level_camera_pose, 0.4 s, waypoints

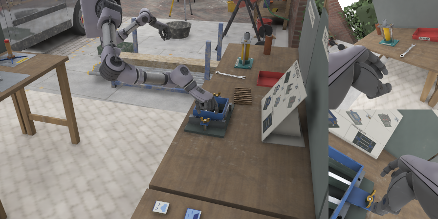R 182 768 1301, 13 99 -7, 89 -15 -44, 44, tips 15 8 125, 24 89 126, 5 43 74, -11 40 66, -27 38 59. L -5 679 2192, 25 93 -28, -82 5 -56, 20, tips 16 -30 124, 22 -65 125, 5 -64 126, -12 -65 122, -32 -65 109. Base. Camera 890, -1 50 87, 100 3 0
R546692575513599493589485456044t500500500i500500500m500500500r500500500l500500500 L499670798525593472418505444020t500500500i500500500m500500500r500500500l500500500 B500500500

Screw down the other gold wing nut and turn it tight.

R544693575500600499592500460022t500514500i498483500r500500501l500500501 Lt500500501m500499500l500501500
